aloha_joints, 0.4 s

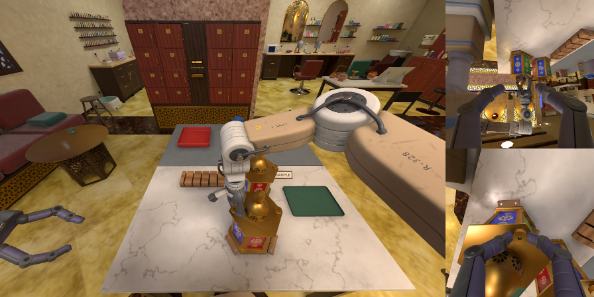R joints 99 3 -111 90 -72 9 161, 373 -95 197, -1 -4 -100, 96 28 -2, 17, tips 0 -17 145, 0 16 146. L joints 69 90 -74 110 -54 46 -50, 304 328 319, 9 -82 -57, 99 11 0, 49, tips 0 33 146, 0 -32 147. Torso joints 620. Base. Camera 101 -10 701, 77 -12 -63, -15 -99 0
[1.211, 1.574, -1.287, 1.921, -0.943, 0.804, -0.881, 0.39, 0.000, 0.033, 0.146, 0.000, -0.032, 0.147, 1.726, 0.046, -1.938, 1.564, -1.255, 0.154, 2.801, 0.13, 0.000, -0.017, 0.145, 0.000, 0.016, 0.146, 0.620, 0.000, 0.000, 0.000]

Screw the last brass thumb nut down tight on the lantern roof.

[1.210, 1.575, -1.288, 1.921, -0.941, 0.803, -0.881, 0.39, 0.000, 0.033, 0.146, 0.000, -0.033, 0.146, 1.682, 0.061, -1.869, 1.550, -1.325, 0.112, 3.021, 0.02, 0.000, 0.007, 0.134, 0.000, -0.017, 0.128, 0.621, 0.000, 0.000, 0.000]
